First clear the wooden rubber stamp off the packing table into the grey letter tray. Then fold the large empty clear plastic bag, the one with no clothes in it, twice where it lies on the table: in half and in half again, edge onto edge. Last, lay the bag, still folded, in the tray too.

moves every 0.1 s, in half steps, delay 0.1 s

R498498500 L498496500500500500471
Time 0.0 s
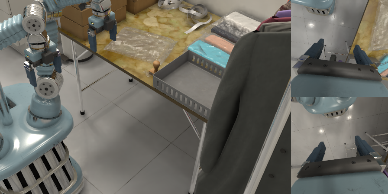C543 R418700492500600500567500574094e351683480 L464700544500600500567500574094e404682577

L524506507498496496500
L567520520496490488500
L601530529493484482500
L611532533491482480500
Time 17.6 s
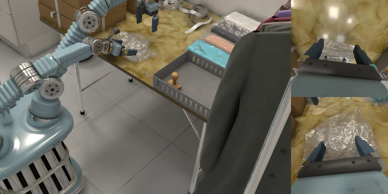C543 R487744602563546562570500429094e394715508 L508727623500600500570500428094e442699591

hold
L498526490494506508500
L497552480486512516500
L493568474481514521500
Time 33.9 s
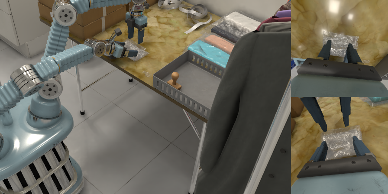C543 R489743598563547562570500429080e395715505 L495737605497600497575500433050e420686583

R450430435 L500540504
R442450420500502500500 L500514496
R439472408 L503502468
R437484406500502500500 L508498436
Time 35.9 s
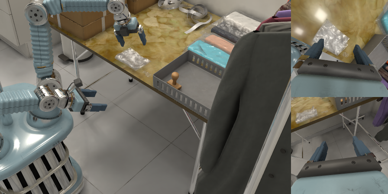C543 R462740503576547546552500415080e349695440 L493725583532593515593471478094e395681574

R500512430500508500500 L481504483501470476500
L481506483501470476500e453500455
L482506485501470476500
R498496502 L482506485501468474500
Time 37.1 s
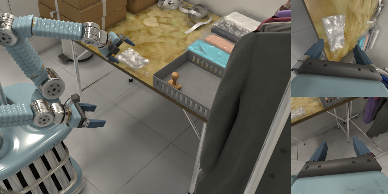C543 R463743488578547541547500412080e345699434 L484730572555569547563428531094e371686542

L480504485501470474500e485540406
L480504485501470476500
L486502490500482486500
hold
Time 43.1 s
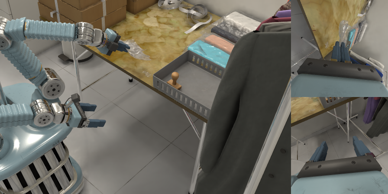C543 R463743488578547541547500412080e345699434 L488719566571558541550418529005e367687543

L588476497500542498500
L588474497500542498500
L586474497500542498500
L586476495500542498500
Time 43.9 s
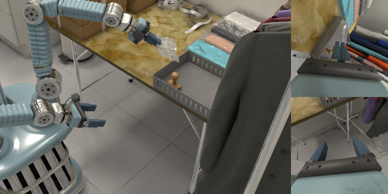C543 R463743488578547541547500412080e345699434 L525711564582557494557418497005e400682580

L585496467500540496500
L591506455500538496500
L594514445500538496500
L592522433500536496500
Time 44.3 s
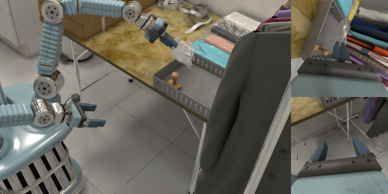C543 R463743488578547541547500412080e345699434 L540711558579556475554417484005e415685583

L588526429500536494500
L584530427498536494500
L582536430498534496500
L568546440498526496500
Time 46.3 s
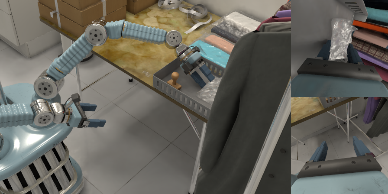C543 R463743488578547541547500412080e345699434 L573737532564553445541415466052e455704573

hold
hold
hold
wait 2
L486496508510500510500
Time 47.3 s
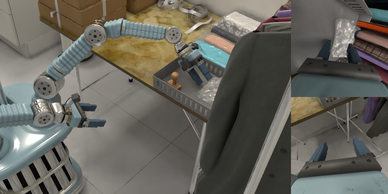C543 R463743488578547541547500412080e345699434 L569737535558565451549424458052e455703571

L453430537
L449410540
L451408539
L451408539
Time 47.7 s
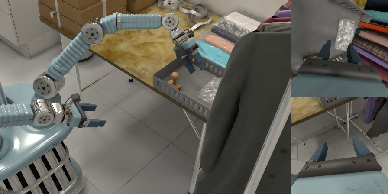C543 R463743488578547541547500412080e345699434 L561726542553572455555430454052e451700571

L453414535
L469442523
hold
hold
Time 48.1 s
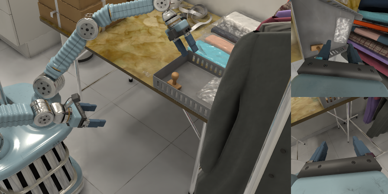C543 R463743488578547541547500412080e345699434 L552710549553572455555430454052e446697574

hold
hold
hold
hold
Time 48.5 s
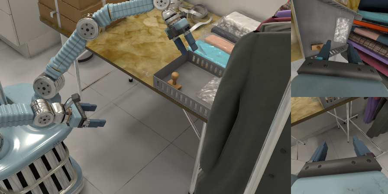C543 R463743488578547541547500412080e345699434 L552710549553572455555431454052e447697574

hold
hold
hold
hold
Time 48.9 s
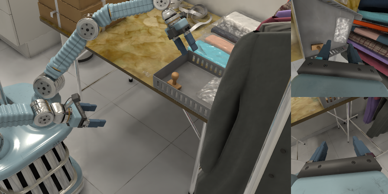C543 R463743488578547541547500412080e345699434 L553710549553572455555431454052e447697574

hold
hold
hold
hold
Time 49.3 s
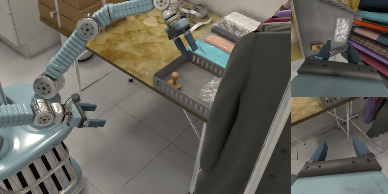C543 R463743488578547541547500412080e345699434 L553710549553572455555431454052e447697574

done
